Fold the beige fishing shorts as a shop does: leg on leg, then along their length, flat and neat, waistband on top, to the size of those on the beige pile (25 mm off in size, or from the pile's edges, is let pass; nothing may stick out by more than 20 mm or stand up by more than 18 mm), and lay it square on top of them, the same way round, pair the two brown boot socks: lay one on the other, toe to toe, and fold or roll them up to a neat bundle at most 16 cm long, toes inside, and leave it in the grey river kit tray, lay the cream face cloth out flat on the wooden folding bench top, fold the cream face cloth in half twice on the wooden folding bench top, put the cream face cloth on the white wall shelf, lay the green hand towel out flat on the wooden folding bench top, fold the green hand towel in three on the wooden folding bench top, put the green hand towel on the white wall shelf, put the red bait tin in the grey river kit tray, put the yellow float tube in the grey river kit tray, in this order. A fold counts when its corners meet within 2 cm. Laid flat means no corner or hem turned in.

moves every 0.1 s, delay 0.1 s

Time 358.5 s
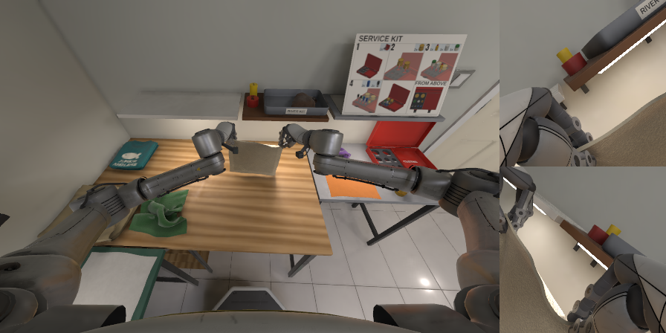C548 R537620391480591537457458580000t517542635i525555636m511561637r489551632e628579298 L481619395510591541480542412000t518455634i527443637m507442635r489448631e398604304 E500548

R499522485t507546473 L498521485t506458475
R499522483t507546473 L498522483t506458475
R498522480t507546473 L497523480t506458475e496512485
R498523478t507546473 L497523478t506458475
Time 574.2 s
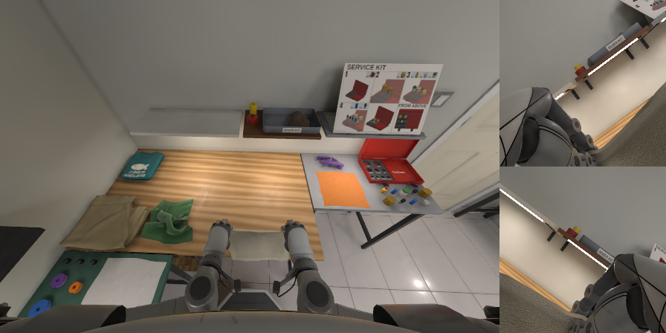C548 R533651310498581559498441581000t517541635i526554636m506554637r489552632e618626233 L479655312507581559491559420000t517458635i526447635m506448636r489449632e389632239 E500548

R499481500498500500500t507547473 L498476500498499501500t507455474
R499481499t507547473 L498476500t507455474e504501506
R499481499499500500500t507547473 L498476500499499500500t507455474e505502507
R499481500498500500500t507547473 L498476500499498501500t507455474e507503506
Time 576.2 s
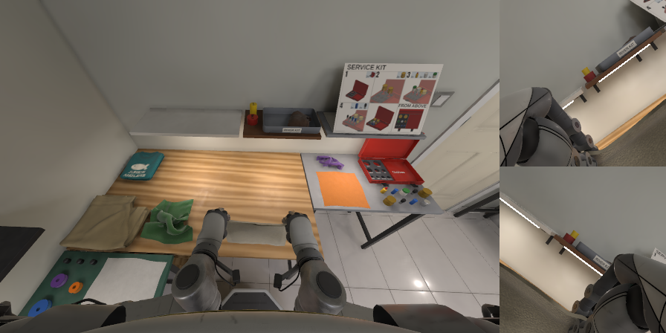C548 R532637310498584555497445584000t517541635i526554636m506554637r489552632e615629235 L478637313505584554493554416000t517458635i526447635m506448636r489449632e394634242 E500548

R500506500499501500500t507547473 L499506500499500500500t507455474
R500511501498501500500t507547473 L500510501498500500500t507455474
R500515502498500500500t507547473 L500512502498500500500t507455474
R501515504497500500500t507547473e503497504 L500513503498500501500t507455474
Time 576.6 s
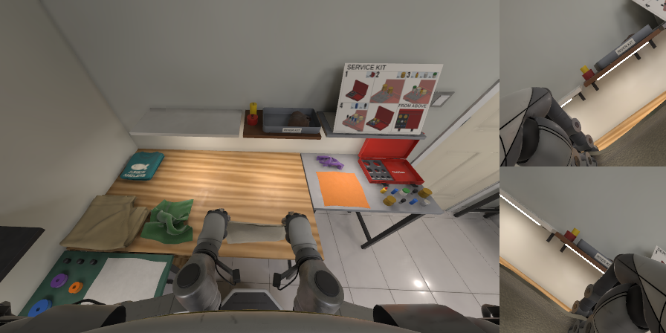C548 R532639310499585553498447584000t517541635i526554636m506554637r489552632e615629235 L478639313505585553493553416000t517458635i526447635m506448636r489449632e393634242 E500548

R501514505497500500500t507547473e502498506 L500513504497500501500t507455474
R501512507498500500500t507547473e501499507 L500512506t507455474
R501511508498500500500t507547473e501499507 L500510508498500500500t507455474
R501509510498500500500t507547473 L501508510498500500500t507455474
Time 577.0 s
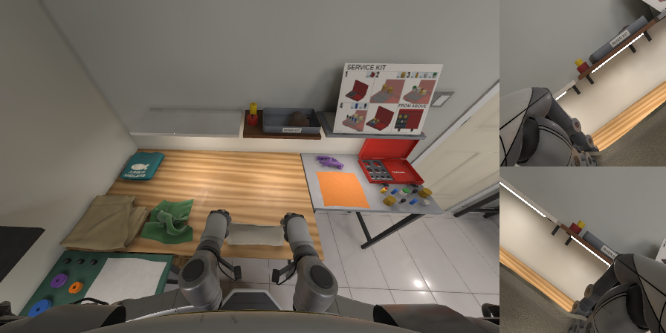C548 R532645313499586550498450586000t517541635i526554636m506554637r489552632e615628237 L479645315504587550493550414000t517458635i526447635m506448636r489449632e393634243 E500548

R501509512498500500500t507547473 L501508513498500500500t507455474e500498513
R501508514498500500500t507547473 L501508514498500500500t507455474
R501507516498500500500t507547473 L501509515498500500500t507455474
R502508515498500500500t507547473 L501509514498500500500t507455474
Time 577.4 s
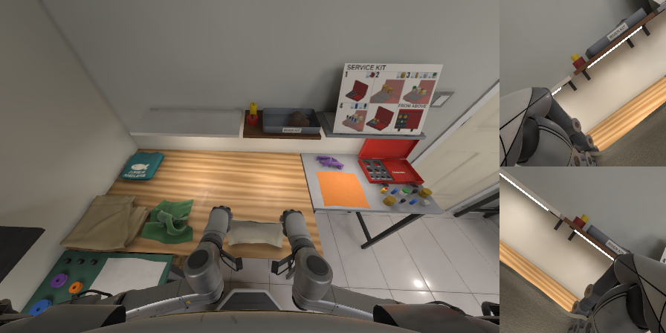C548 R533649318498588548498452588000t517541635i526554636m506554637r489552632e615628241 L479648320504588547493547412000t517458635i526447635m506448636r489449632e394634247 E500548

R502508513498500500500t507547473 L500508513498500500500t507455474
R501508512498500500500t507547473 L500508513498500500500t507455474
R501509512498500500500t507547473 L501508512498500500500t507455474
R501509513498500500500t507547473e500499513 L501509512498500501500t507455474e502499512
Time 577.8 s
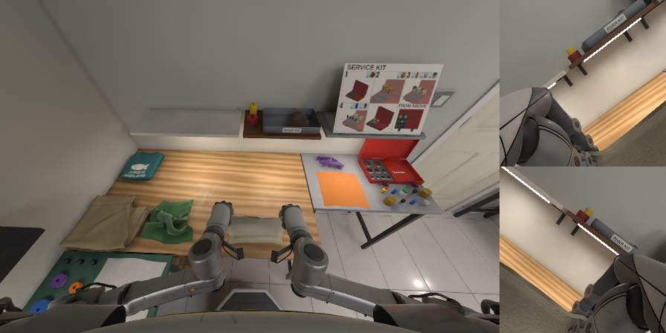C548 R533653324498589545498455589000t517541635i526554636m506554637r489552632e615628244 L480653326504590544493544411000t517458635i526447635m506448636r489449632e395634250 E500548

R501509513498500499500t507547473 L501509512498500501500t507455474e501498513
R501509512498500500500t507547473 L501509513498500500500t507455474
R501509512498500500500t507547473 L501508512498500500500t507455474
R501509511498500500500t507547473 L500509511498500500500t507455474
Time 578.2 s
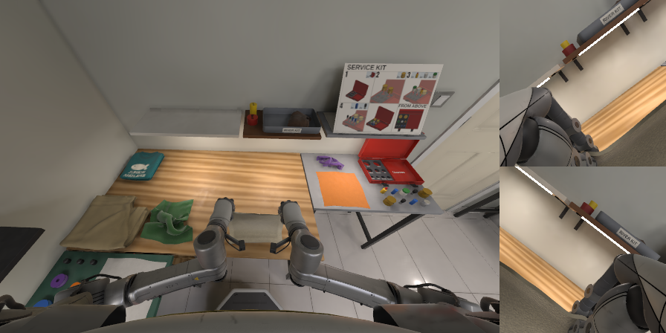C548 R534658329499591542498458591000t517541635i526554636m506554637r489552632e615628248 L480657332503591541492541409000t517458635i526447635m506448636r489449632e396633255 E500548

R501509511497500500500t507547473 L500509511498500500500t507455474
R501509512t507547473 L500509512497500500500t507455474
R501509512498500500500t507547473 L501509512t507455474
R501509512498500500500t507547473 L501509512498500500500t507455474
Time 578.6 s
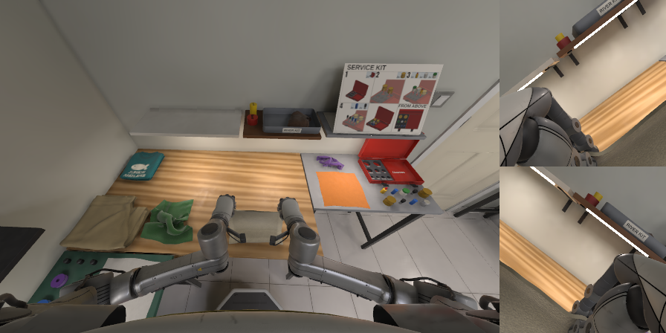C548 R534662335499592538498462592000t517541635i526554636m506554637r489552632e614628252 L481661337503592538492538408000t517458635i526447635m506448636r489449632e397633258 E500548

R501509512498500500500t507547473e499498512 L501509512498500500500t507455474
R501509511498500500500t507547473 L501509511t507455474
R502509511t507547473 L500510511498500500500t507455474e502498511
R501509511498500500500t507547473 L500509511t507455474
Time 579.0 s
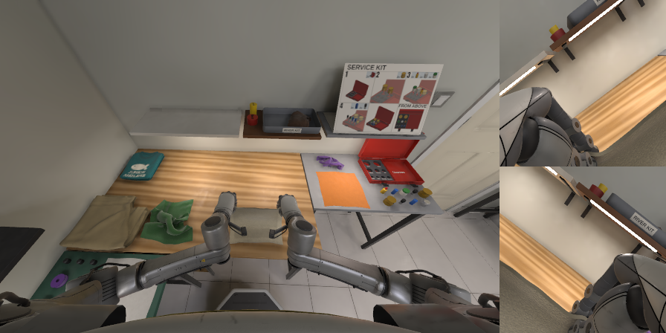C548 R534666340499593536498464593000t517541635i526554636m506554637r489552632e613627256 L481665342503593535493536407000t517458635i526447635m506448636r489449632e399633261 E500548

R501509511t507547473 L500509512498500501500t507455474
R501509512498500500500t507547473 L501509511t507455474
R501509512t507547473 L501509511498500500500t507455474
R501507509499500500500t507547473 L500507509t507455474
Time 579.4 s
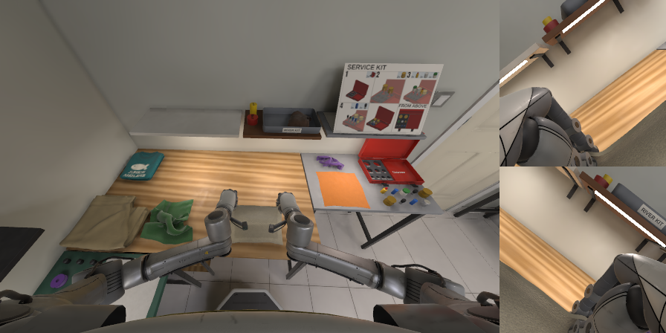C548 R535671345499594533498467594000t517541635i526554636m506554637r489552632e612627259 L482670347502594533492533406000t517458635i526447635m506448636r489449632e401633265 E500548

R500505506499500500500t507547473 L500505506t507455474
Rt507547473 L500503502t507455474
R500500500t507547473 L500500500t507455474
Rt507547473 Lt507455474
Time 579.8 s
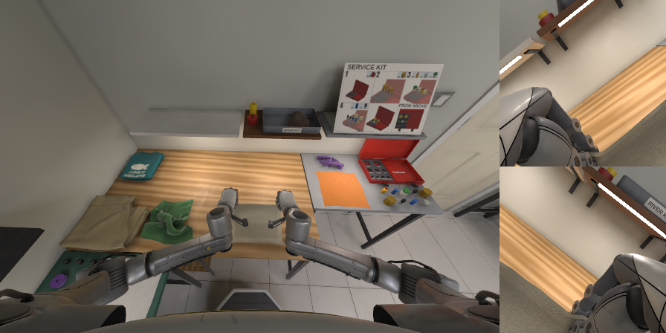C548 R535673348499595531498469595000t517541635i526554636m506554637r489552632e611628261 L482673351503595531493531405000t517458635i526447635m506448636r489449632e402633267 E500548

Rt507547473 Lt507455474
Rt507547473 Lt507455474
Rt507547473 Lt507455474
R500499497t507547473 L499500497t507455474
R500499495t507547473 L499500494t507455474
R500499492t507547473 L499499491t507455474
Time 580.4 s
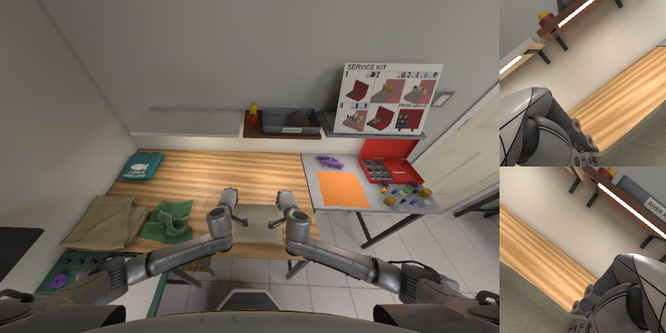C548 R535674348499595532498468595000t517541635i526554636m506554637r489552632e611628260 L482673350503595531493531405000t517458635i526447635m506448636r489449632e402633266 E500548

R499500490501500500500t507547473e502499497 L499499489501500500500t507455474
R499500489t507547473 L499500489t507455474
R499500489501500500500t507547473 L499501489501500500500t507455474e496500496
R499501489501500500500t507547473 L498501489501500500500t507455474
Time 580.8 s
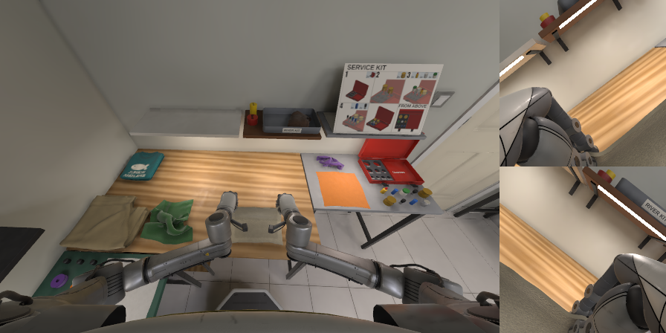C548 R535674344499595533498467594000t517541635i526554636m506554637r489552632e611628259 L482673346503595532492532406000t517458635i526447635m506448636r489449632e401634264 E500548

R499502490t507547473 L498501489501500500500t507455474
R499501490501500500500t507547473 L498501489t507455474
R499501489t507547473 L499502489501500500500t507455474
R499501489502499500500t507547473 L499502488502500500500t507455474
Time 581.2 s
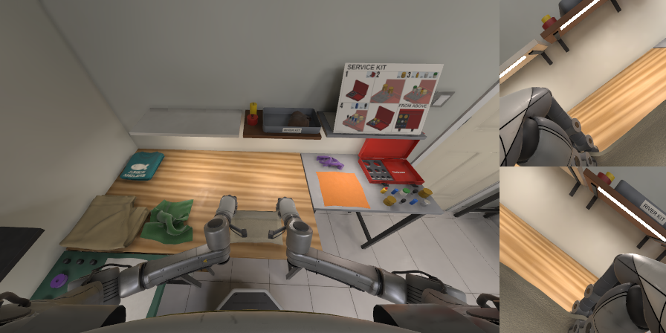C548 R535674340499594534498466594000t517541635i526554636m506554637r489552632e611629255 L481673342503594534493534406000t517458635i526447635m506448636r489449632e400634261 E500548

R499502489502499500500t507547473 L499502489502500500500t507455474
R499503489502500500500t507547473 L499502489502500500500t507455474
R499503489502500500500t507547473 L498504489502500500500t507455474
R500504489502500500500t507547473 L498504490502500500500t507455474
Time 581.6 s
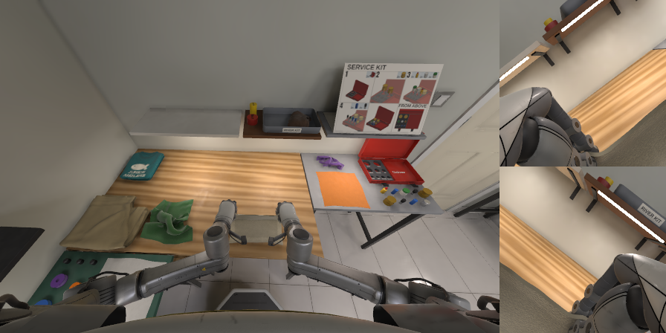C548 R534676336499593537498463593000t517541635i526554636m506554637r489552632e612630251 L481675338503593536493536407000t517458635i526447635m506448636r489449632e399635256 E500548

R500505490502500500500t507547473 L499504490502500500500t507455474
R499505491502500500500t507547473e500500495 L499505490502500500500t507455474
R499505491502500500500t507547473e500500496 L499506490t507455474
R500506491502500500500t507547473 L499507491502501500500t507455474
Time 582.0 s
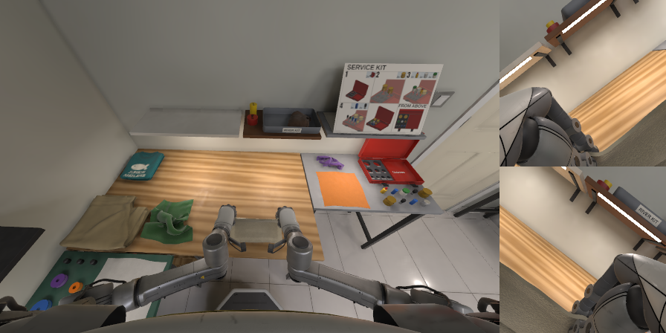C548 R534678333499592539498461592000t517541635i526554636m506554637r489552632e611630247 L480677334503592539493539408000t517458635i526447635m506448636r489449632e399636252 E500548

R500507491t507547473 L499507491t507455474
R500507493501500500500t507547473 L499507492501500500500t507455474e498500497
R500507494501500500500t507547473 L499508494501500500500t507455474
R500507494501500500500t507547473 L499508495501500500500t507455474
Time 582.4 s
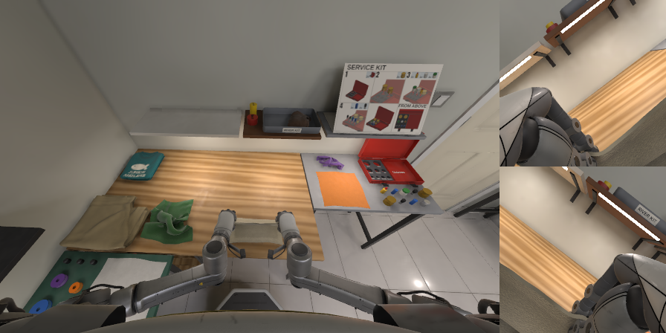C548 R534681330499591541498459591000t517541635i526554636m506554637r489552632e611631245 L480680331503591541492541409000t517458635i526447635m506448636r489449632e398636249 E500548

R500508494501500500500t507547473 L499509494501500500500t507455474
R499508495501500500500t507547473 L499509493t507455474
R499508495t507547473 L499509494501500500500t507455474
R500509495t507547473 L499508495t507455474
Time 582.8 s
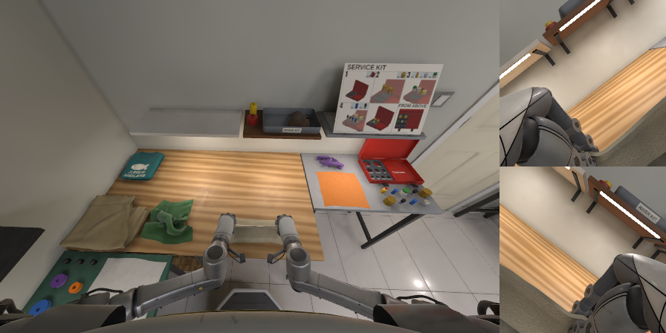C548 R533684328499591542498458591000t517541635i526554636m506554637r489552632e610632243 L480684329503591542492542410000t517458635i526447635m506448636r489449632e398636247 E500548

R500509495t507547473 L499508495t507455474
R500509495t507547473 L499509495t507455474
R500508495t507547473 L500509495t507455474
R500508495t507547473e499500501 L499509494t507455474
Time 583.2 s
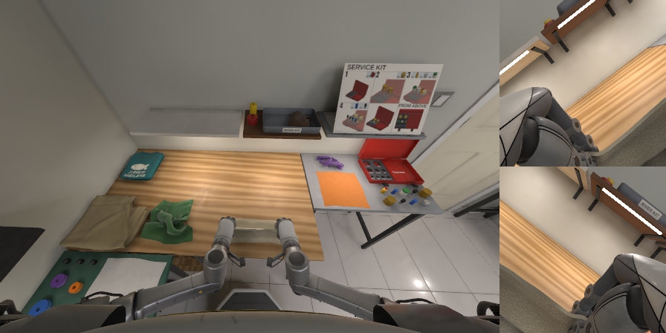C548 R533689326499591542498458591000t517541635i526554636m506554637r489552632e609632241 L480688327504591542492542410000t517458635i526447635m506448636r489449632e399636245 E500548

R500509495t507547473 L499509494t507455474
R500508495t507547473 L499508494t507455474
R499508494t507547473 L499508494t507455474e499500500
R500508494t507547473 L499508494t507455474
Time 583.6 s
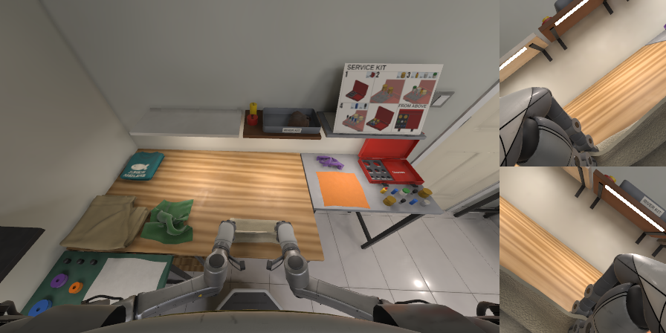C548 R533692324499591542498458591000t517541635i526554636m506554637r489552632e609633240 L480692325503591542492542410000t517458635i526447635m506448636r489449632e399637244 E500548

R500507494t507547473 L499508495t507455474
R500505495t507547473 L499506495t507455474
R500504496t507547473 L499504496t507455474
Rt507547473 L499502497t507455474
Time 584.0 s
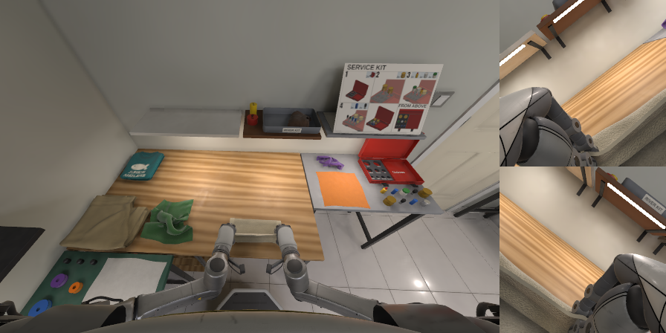C548 R533695322499591542498458591000t517541635i526554636m506554637r489552632e608633239 L479695323504591542492543410000t517458635i526447635m506448636r489449632e399637243 E500548

Rt507547473 Lt507455474
Rt507547473 Lt507455474
Rt507547473 Lt507455474
Rt507547473 Lt507455474
R500498500t507547473 L500498500t507455474
R500496502t507547473 L500496501t507455474
R501494504t507547473 L500494503t507455474
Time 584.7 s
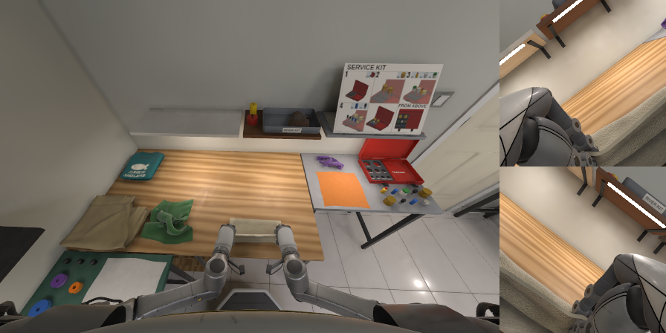C548 R533696322499591542498458591000t517541635i526554636m506554637r489552632e608633239 L479695323503591542492542410000t517458635i526447635m506448636r489449632e399637243 E500548

R501492506t507547473 L500493504t507455474
R501491506t507547473 L500492504t507455474
R500492506t507547473 L500492504t507455474
R500492506t507547473 L500492505t507455474
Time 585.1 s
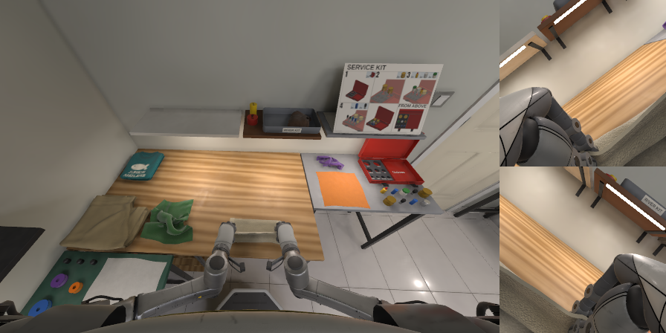C548 R533693325499591542498458591000t517541635i526554636m506554637r489552632e608633240 L480693324504591542492542410000t517458635i526447635m506448636r489449632e399637244 E500548

R501491506t507547473 L500492505t507455474
R501491506t507547473 L500491505t507455474
R501492506t507547473e503498508 L500492505t507455474
R501491506t507547473 L500492505499500500500t507455474
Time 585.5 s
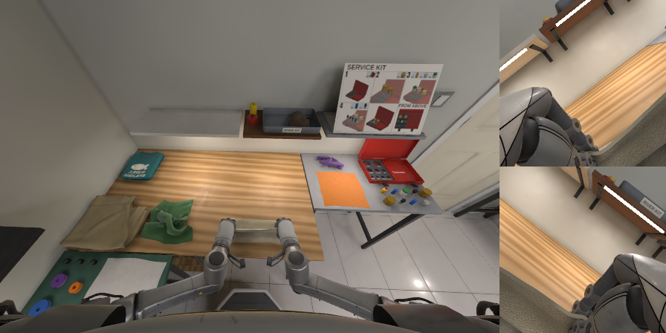C548 R533690327499591542498458591000t517541635i526554636m506554637r489552632e609633242 L480690327504591542492542410000t517458635i526447635m506448636r489449632e399637245 E500548

R501490506499500500500t507547473 L500491505t507455474e498498508
R500490506t507547473 L500490506499500500500t507455474
R500490506499500500500t507547473 L500489506499500500500t507455474
R501490506t507547473 L500490506t507455474
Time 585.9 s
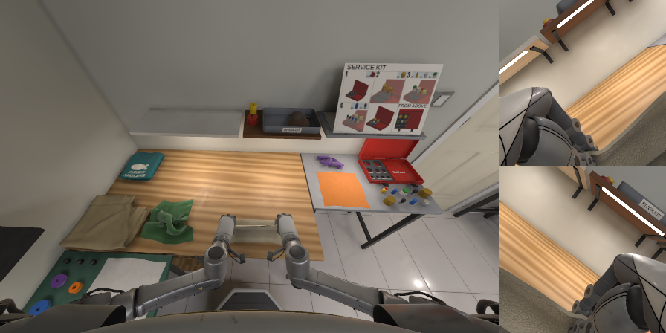C548 R534686330499591541498459591000t517541635i526554636m506554637r489552632e610632244 L480686329504591541492541409000t517458635i526447635m506448636r489449632e398636248 E500548

R501490506499500500500t507547473 L500490506499500500500t507455474
R500491506t507547473 L500491507t506455474
R500492507499500500500t507547473 L500492507499500500500t506455474
R501493507498500500500t507547473 L500493507498500501500t506455474
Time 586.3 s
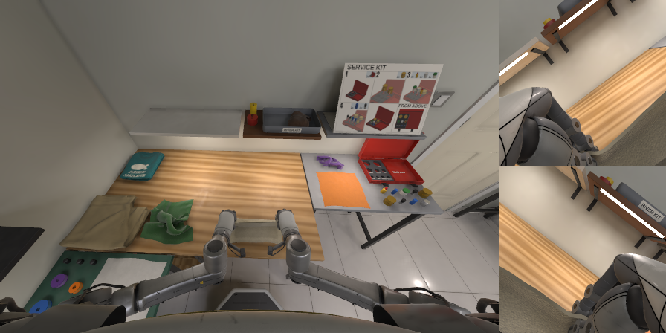C548 R534682333499592540498460592000t517541635i526554636m506554637r489552632e610631247 L480682332504592540492540409000t517458635i526447635m506448636r489449632e398636250 E500548

R501495507t507547473 L501495507t506455474
R501497508499500500500t507547473 L501497508499500500500t506455474
R501498510499500499500t507547473 L500498510499500500500t506455474
R501499511498500499500t507547473e500497514 L500499511498500500500t506455474
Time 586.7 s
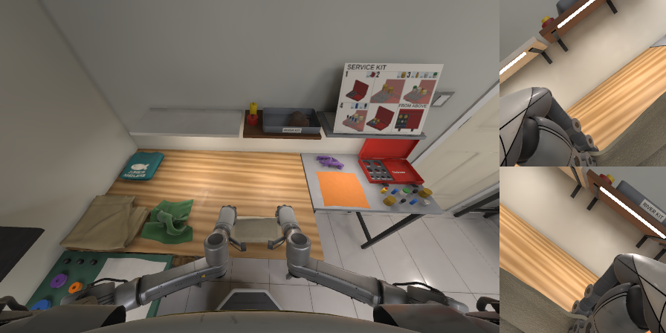C548 R534680337499593538498462593000t517541635i526554636m506554637r489552632e610631249 L481681336503593537492538408000t517458635i526447635m506448636r489449632e399636253 E500548

R501500511498500500500t507547473 L501500511t506455474
R501501510t507547473 L501501509499500500500t506455474e502498512
R500501506499500500500t507547473 L500501506499500501500t506455474
R500502500t507547473 L499502501t506455474
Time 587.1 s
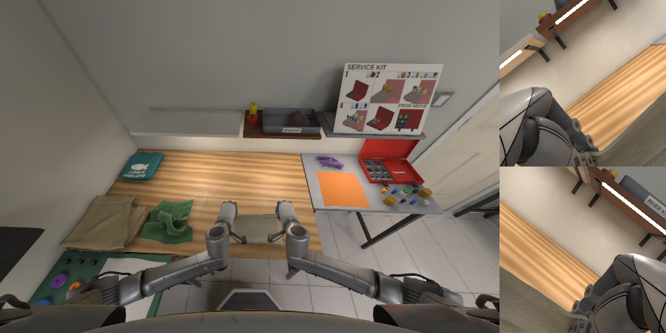C548 R535681341499593536498464593000t517541635i526554636m506554637r489552632e610630254 L481681340503593535492536407000t517458635i526447635m506448636r489449632e400635257 E500548

R500502495501500500500t507547473 L499503495501500500500t506455474
R499504491502500500500t507547473 L499504491t506455474
R499506489502500500500t507547473 L499506488502500500500t506455474
R499506489502500500500t507547473 L499506489502500500500t506455474
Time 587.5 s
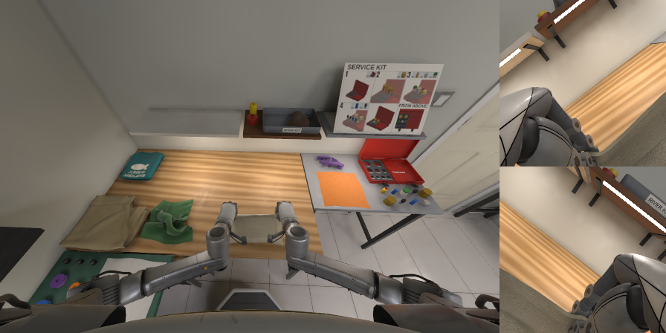C548 R534682340499593536498464593000t517541635i526554636m506554637r489552632e609630253 L481682340503593536492536407000t517458635i526447635m506448636r489449632e400635256 E500548

R500506489t507547473 L499507490502500500500t506455474
R500507490502500500500t507547473 L499507490502500500500t506455474
R499507491t507547473 L499507491502500499500t506455474
R499507492502499500500t507547473 L499506492t506455474
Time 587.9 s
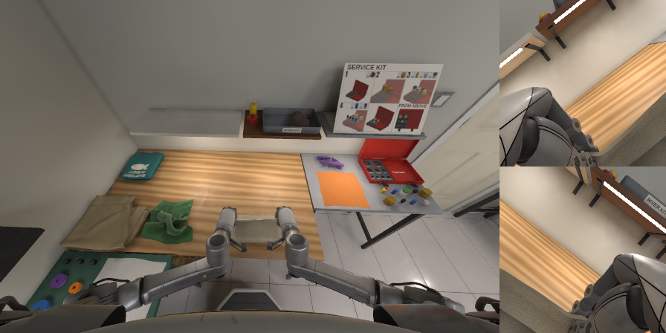C548 R534685336499592539498461592000t517541635i526554636m506554637r489552632e609632249 L481686336503592538492539408000t517458635i526447635m506448636r489449632e400636252 E500548

R500507492502500500500t507547473 L498507492502500500500t506455474
R500507492502500500500t507547473 L499507491502500500500t506455474
R500506492502500500500t507547473 L499507492502500500500t506455474
R500506491t507547473e501500497 L499507492t506455474
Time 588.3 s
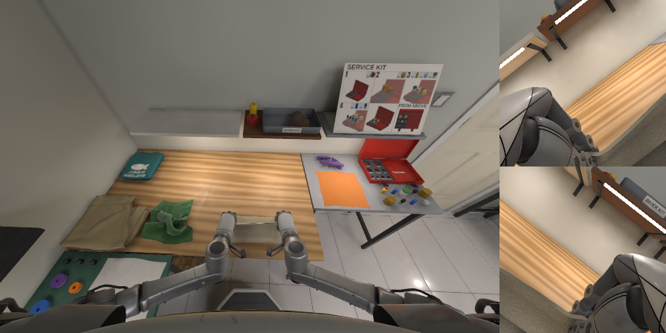C548 R534689333499591541498459591000t517541635i526554636m506554637r489552632e608633245 L480689333504591541492541409000t517458635i526447635m506448636r489449632e400637249 E500548

R499507491501500500500t507547473 L499507492501500500500t506455474
R499507492t507547473 L499506492t506455474
R500506492t507547473 L499506492t506455474e498499499
R500505493t507547473 L499505493t506455474
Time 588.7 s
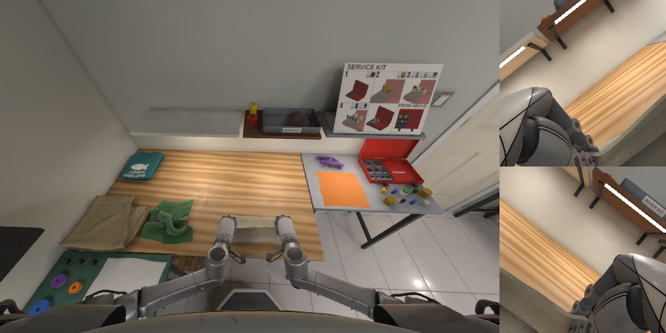C548 R534692330499590543498457590000t517541635i526554636m506554637r489552632e608633244 L480692330504591542492542410000t517458635i526447635m506448636r489449632e400637246 E500548

R500503495t507547473 L499503495t506455474
Rt507547473 L499501497t506455474
R500500499t507547473 Lt506455474
Rt507547473 Lt506455474
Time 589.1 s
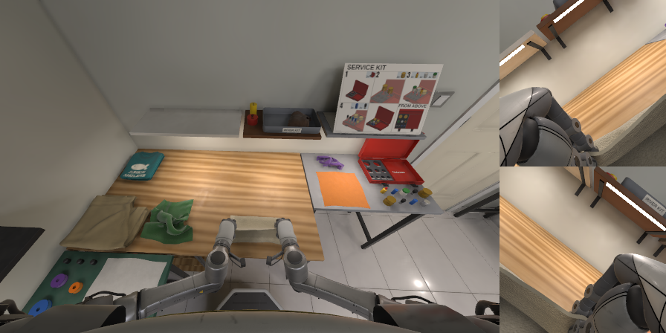C548 R534693329499590543498457590000t517541635i526554636m506554637r489552632e607633242 L480693328504591542492542410000t517458635i526447635m506448636r489449632e400637246 E500548

Rt507547473 Lt506455474
R500499499t507547473 L500500499t506455474
R500500498t507547473 L500501498t506455474
R500501496t507547473 L500501497t506455474
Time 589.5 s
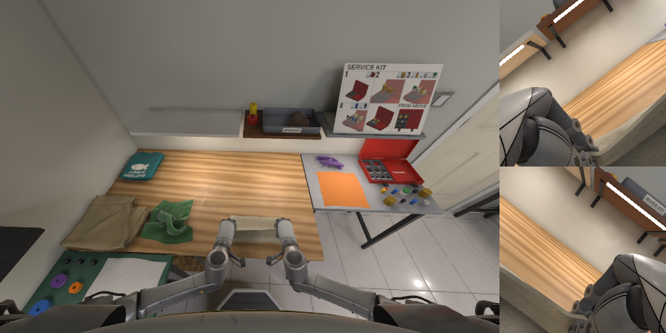C548 R534693328499590543498457590000t517541635i526554636m506554637r489552632e607633242 L480694328504591542492542410000t517458635i526447635m506448636r489449632e400637246 E500548

R500502495t507547473 L499502495t506455474
R500503494t507547473 L499503494t506455474
R500504493t507547473 L499504493t506455474
R500504493t507547473 L500504494t506455474
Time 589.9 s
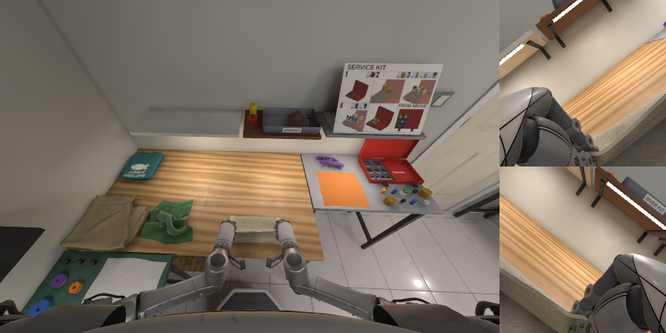C548 R533695327499590543498457590000t517541635i526554636m506554637r489552632e607634241 L480695326504591542492542410000t517458635i526447635m506448636r489449632e400637245 E500548

R500504493t507547473 L500504494t506455474
R500504493t507547473 L499504494t506455474
R500504493t507547473 L499504494t506455474
R500504493t507547473 L499504494t506455474
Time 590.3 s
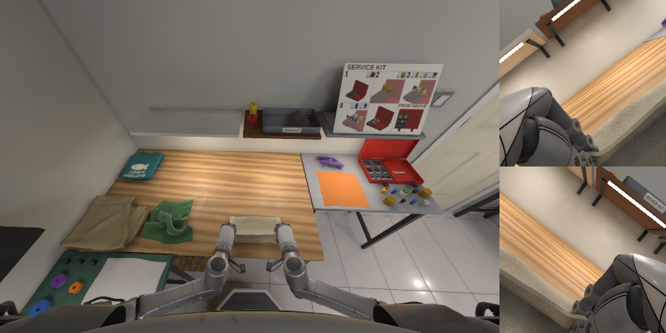C548 R533697324499590543498457590000t517541635i526554636m506554637r489552632e607634239 L480697324504591542492542410000t517458635i526447635m506448636r489449632e400638243 E500548

R499504493t507547473 L499504495t506455474
R499504494t507547473 L499504495t506455474
R500504494t507547473 L499504494t506455474
R500504494t507547473 L499504494t506455474
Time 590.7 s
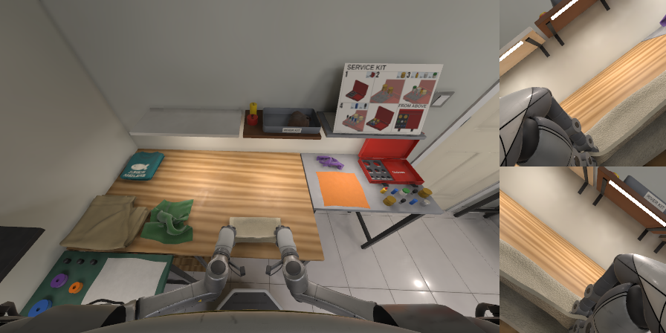C548 R533699322499590543498457590000t517541635i526554636m506554637r489552632e606634238 L480699322504591542492542410000t517458635i526447635m506448636r489449632e401638242 E500548

R500503494t507547473 L500504496t506455474
R500502496t507547473 L500502497t506455474
Rt507547473 Lt506455474
R500500499t507547473 L499500499t506455474
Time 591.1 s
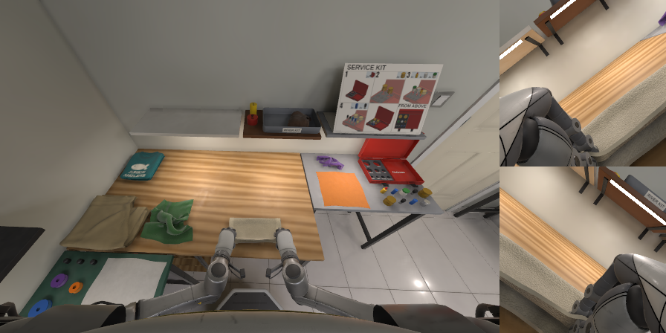C548 R533700320499590543498457590000t517541635i526554636m506554637r489552632e606634237 L480700320504591542492542410000t517458635i526447635m506448636r489449632e401638241 E500548

Rt507547473 Lt506455474
Rt507547473 Lt506455474
Rt507546474i492475487 Lt506456475i492525487m500514492r500499500
Rt504533484i495485493m500493494r500506501 L500499498t504469484i495514493m500505495r500493501
R501499498t500505496i499506499m501513500r500514501 Lt499497496i499491500m501486500r500485501
Rt497484499i501521500m500521499r500524500 L499499498t497517499i501479501m501478501r500476500
R500499498t497479499i500522500m500518499r500518500 L499499498t496523500i500477499m501482500r500482499
